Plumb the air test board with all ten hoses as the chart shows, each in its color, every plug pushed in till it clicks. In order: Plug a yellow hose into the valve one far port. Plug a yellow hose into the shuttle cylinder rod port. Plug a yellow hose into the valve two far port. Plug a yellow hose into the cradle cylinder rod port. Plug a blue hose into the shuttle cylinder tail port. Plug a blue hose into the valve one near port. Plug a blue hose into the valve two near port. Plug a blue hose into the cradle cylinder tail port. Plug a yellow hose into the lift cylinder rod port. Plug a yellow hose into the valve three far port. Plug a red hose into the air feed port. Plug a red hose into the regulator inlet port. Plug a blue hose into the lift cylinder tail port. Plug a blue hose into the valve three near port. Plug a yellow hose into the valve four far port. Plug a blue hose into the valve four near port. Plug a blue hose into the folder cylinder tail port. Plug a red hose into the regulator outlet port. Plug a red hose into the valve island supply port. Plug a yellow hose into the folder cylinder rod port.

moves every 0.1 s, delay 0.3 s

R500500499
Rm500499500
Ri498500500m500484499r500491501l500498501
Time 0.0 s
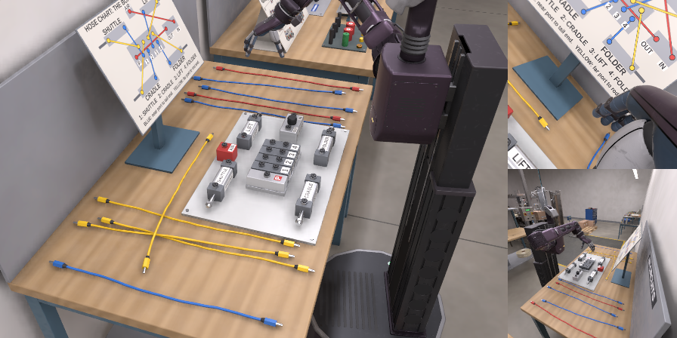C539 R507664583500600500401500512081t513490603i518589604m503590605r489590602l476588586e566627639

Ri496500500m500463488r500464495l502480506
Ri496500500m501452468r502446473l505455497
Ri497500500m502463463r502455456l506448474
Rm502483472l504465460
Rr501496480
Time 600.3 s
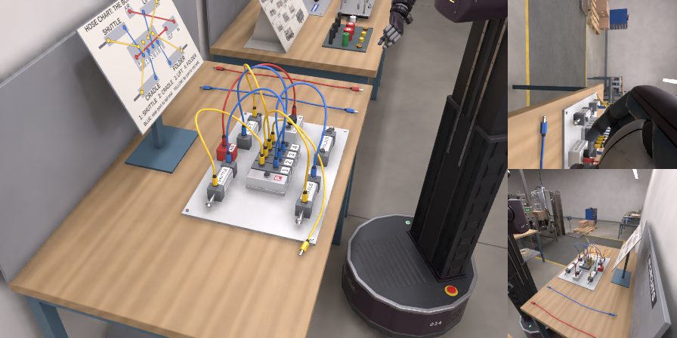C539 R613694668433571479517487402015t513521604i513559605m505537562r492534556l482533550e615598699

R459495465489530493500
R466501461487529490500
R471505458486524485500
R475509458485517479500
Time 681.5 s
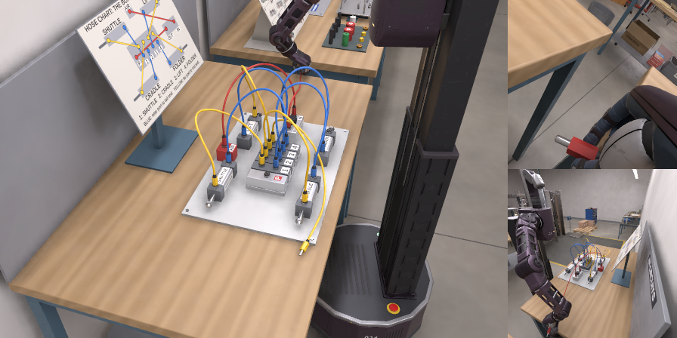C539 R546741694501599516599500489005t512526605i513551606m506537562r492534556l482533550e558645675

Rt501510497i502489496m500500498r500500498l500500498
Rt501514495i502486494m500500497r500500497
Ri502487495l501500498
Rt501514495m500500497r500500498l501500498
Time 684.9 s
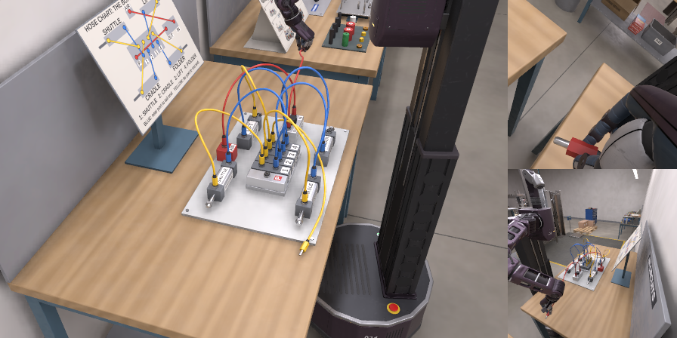C539 R545706683485598514590519461002t513529604i513549605m506538553r491536547l482535543e581619691

R491451462487524509500
R491452460486522506500
R490453459486520503500
R489454458486517501500
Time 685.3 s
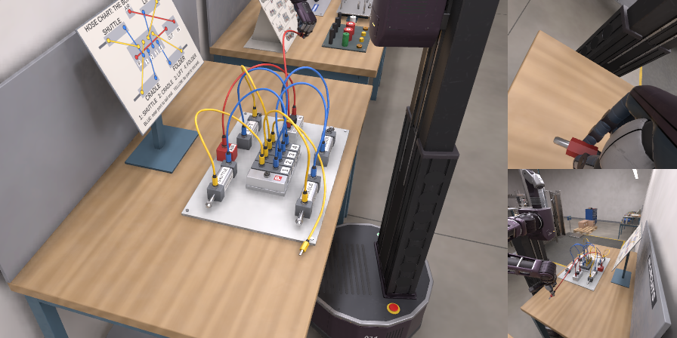C539 R541685669473596507567525430002t513529604i513549605m506538553r491536547l482535543e595613693

R487455456486515500500
R486458455487513498500
R485459454488511497500
R485462453490509497500
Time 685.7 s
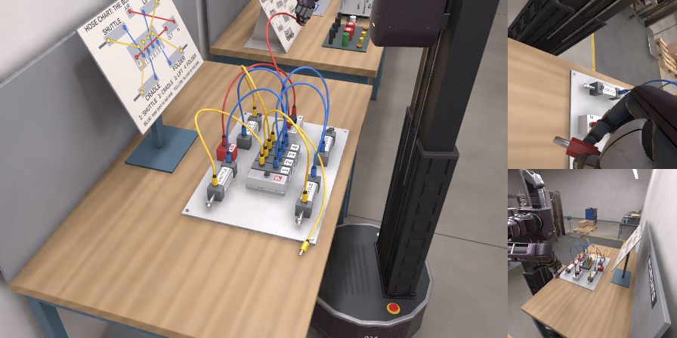C539 R537667652470595497547512412002t513529604i513549605m506538553r491536547l482535543e598612693

R485465453492507497500
R486471457494504498500
R487476463496502499500
R490483471
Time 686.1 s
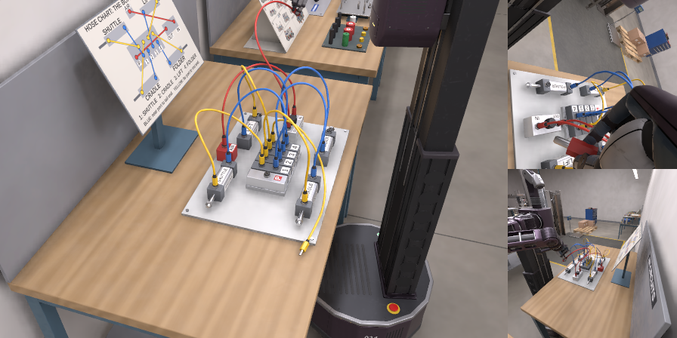C539 R531651634473596488534498406002t513529604i513549605m506538553r491536547l482535543e589611693

R493488478
R497494487499500500500
hold
hold
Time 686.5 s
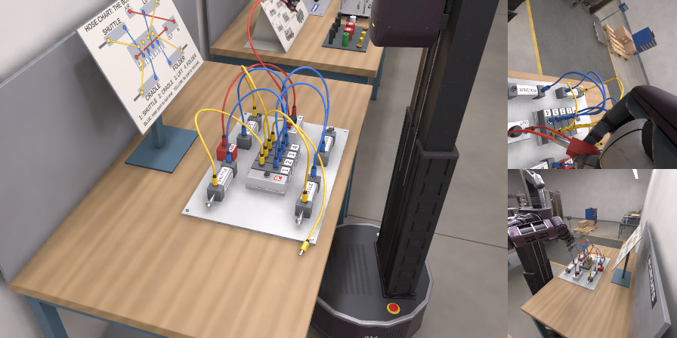C539 R527644622474595486533495406002t513529604i513549605m506538553r491536547l482535543e578610691

R500500499
hold
hold
B498505497
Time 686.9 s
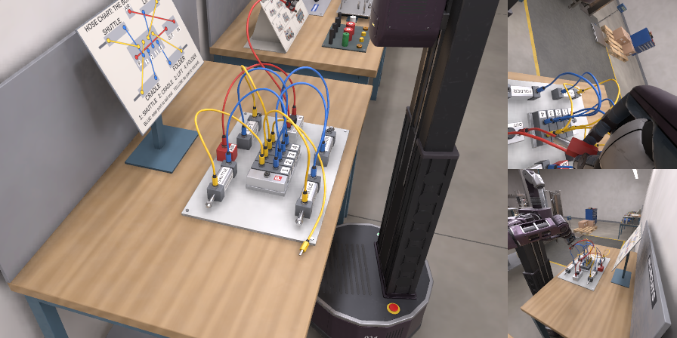C539 R527643620474595485533494406002t513529604i513549605m506538553r491536547l482535543e577610691

B496512493
B494520488
B491528483
B488536478
B486543474
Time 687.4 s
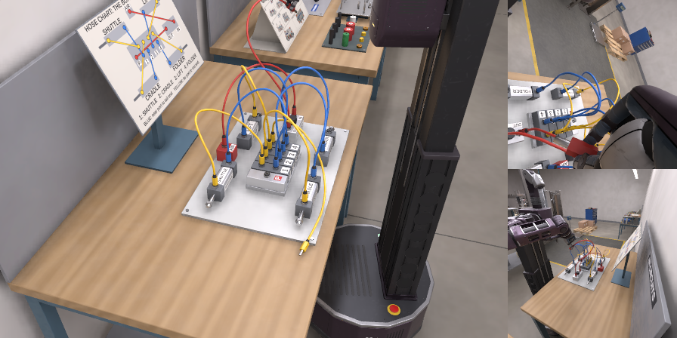C539 R528643619474595485531494405002t513529604i513549605m506538553r491536547l482535543e580610687

B485549470
B484553467
B482559464
B481562463
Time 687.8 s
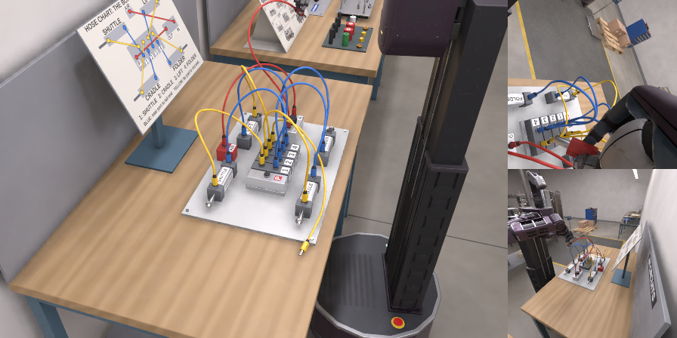C539 R535643607473595487525494403002t513529604i513549605m506538553r491536547l482535543e593610671

B481566461
B480568459
B480569458
B480569458
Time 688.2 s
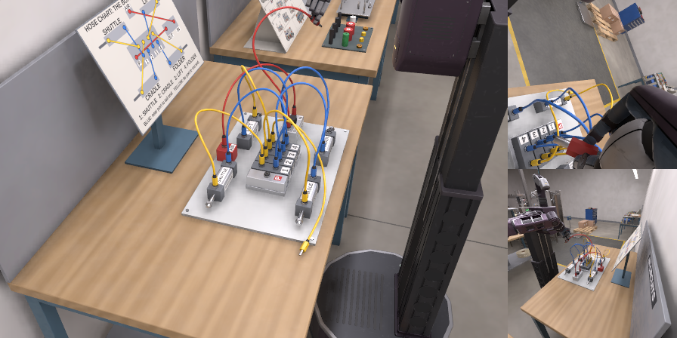C539 R545643589471595490514494401002t513529604i513549605m506538553r491536547l482535543e610610645

B480568459
B480566460
B481563462
B482559464
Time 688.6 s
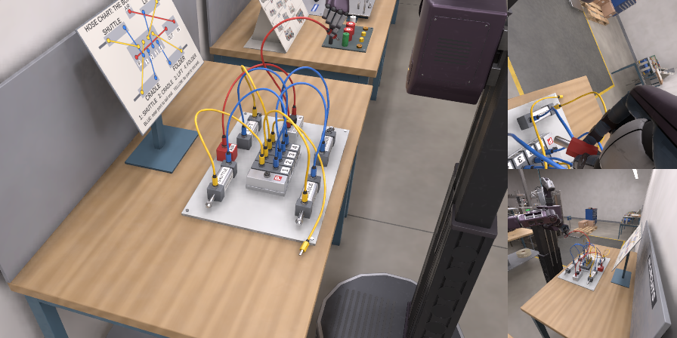C539 R554643567470595494502494400002t513529604i513549605m506538553r491536547l482535543e625610615

B483554467
B485549470
B487543473
B489536478
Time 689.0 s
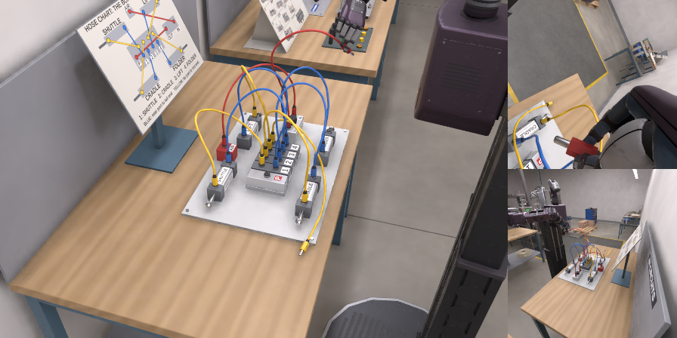C539 R560643546470595497491494401002t513529604i513549605m506538553r491536547l482535543e636610587

B491529482
B493522487
B495513492
hold
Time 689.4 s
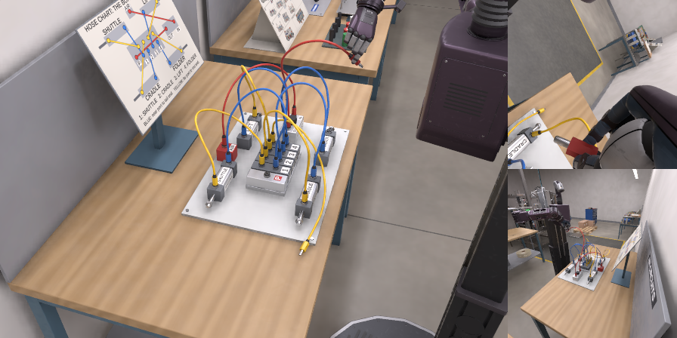C539 R562643532470595500483494402002t513529604i513549605m506538553r491536547l482535543e641610568

hold
hold
hold
hold
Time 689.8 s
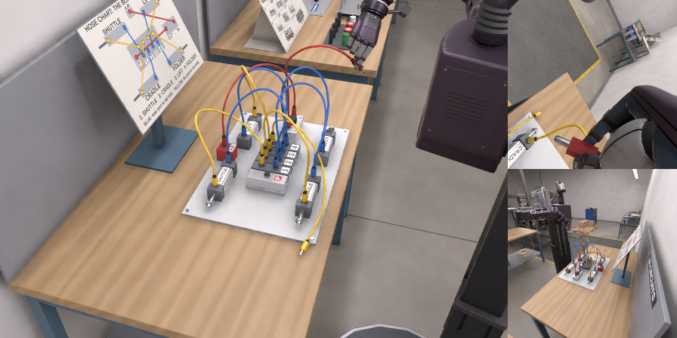C539 R563643528470595500481494402002t513529604i513549605m506538553r491536547l482535543e642610565

R499499496
hold
hold
hold
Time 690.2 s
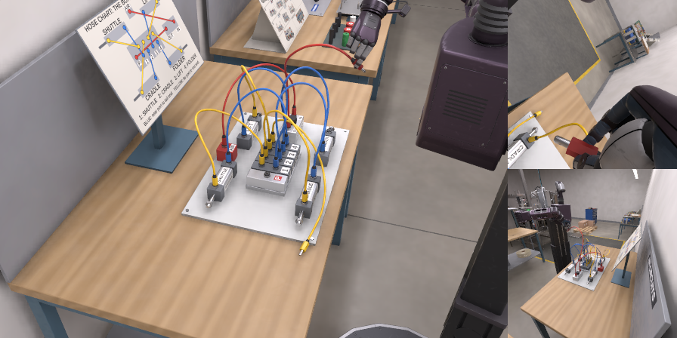C539 R563643529470595500481494402002t513529604i513549605m506538553r491536547l482535543e641610565

hold
hold
hold
hold
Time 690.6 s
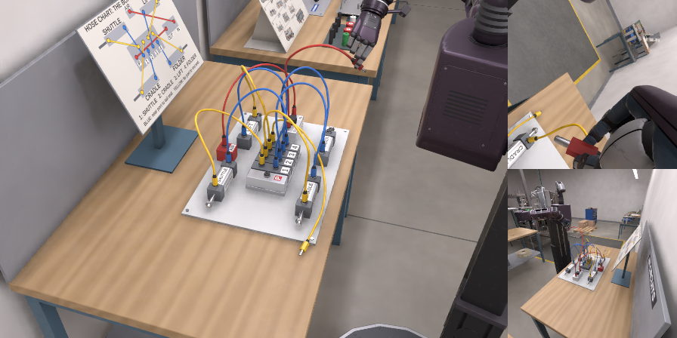C539 R563643529470595500481494402002t513529604i513549605m506538553r491536547l482535543e641610565

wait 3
B499503496
B495512484
B491525466
B487537450
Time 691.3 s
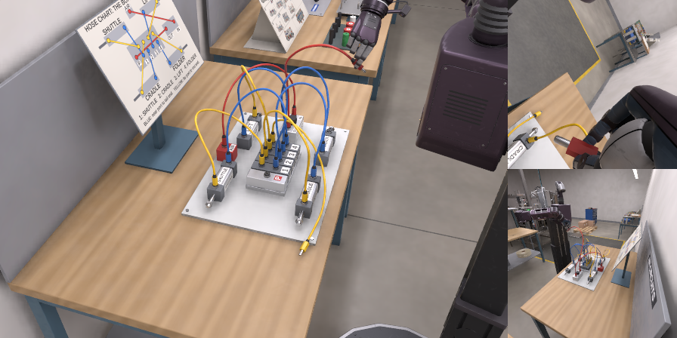C539 R563643529470595500481494402002t513529604i513549605m506538553r491536547l482535543e642610564

B485544441
B484545439
B486541444
B489533455
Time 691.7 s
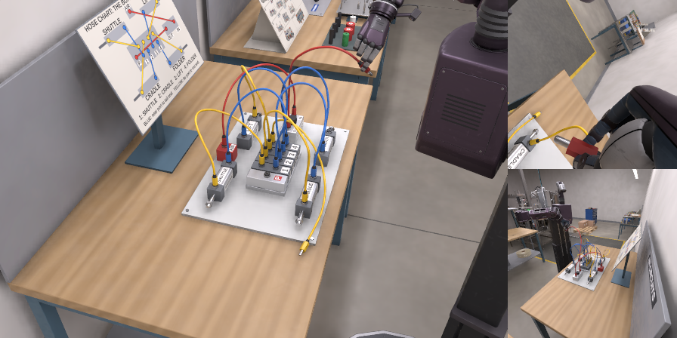C539 R569643522470595503470494405002t513529604i513549605m506538553r491536547l482535543e653610545

B493520472
hold
hold
hold
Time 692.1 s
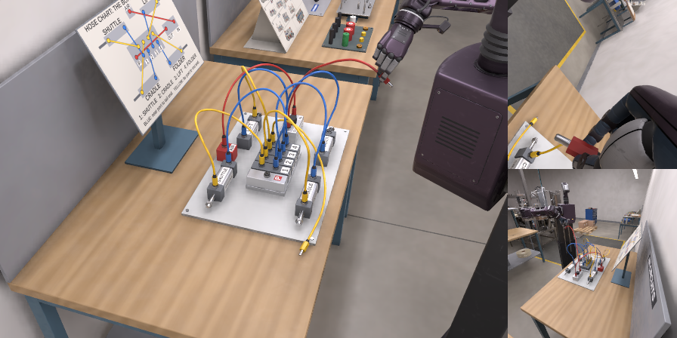C539 R577643510471595508456494410002t513529604i513549605m506538553r491536547l482535543e662610524

hold
hold
hold
hold
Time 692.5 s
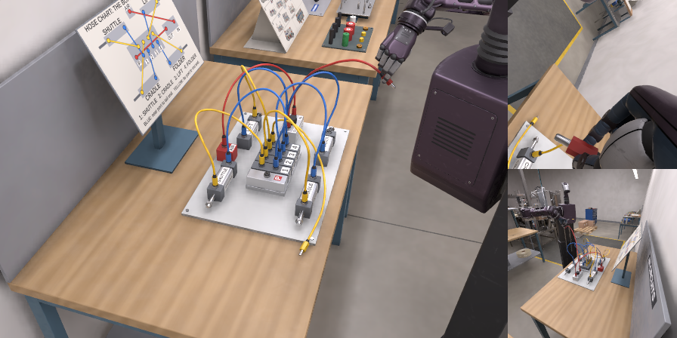C539 R577643511471595508456494411002t513529604i513549605m506538553r491536547l482535543e662610524

hold
R500500500
hold
hold
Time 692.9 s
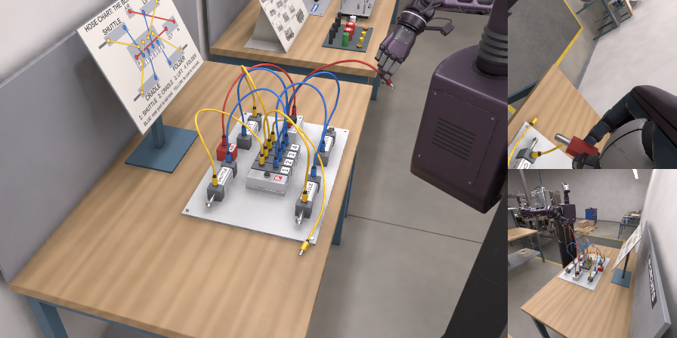C539 R577643510471595508456494410002t513529604i513549605m506538553r491536547l482535543e662610524

R488501503
R477503508499499501500
R465508513495498506500
R459512515491498512500
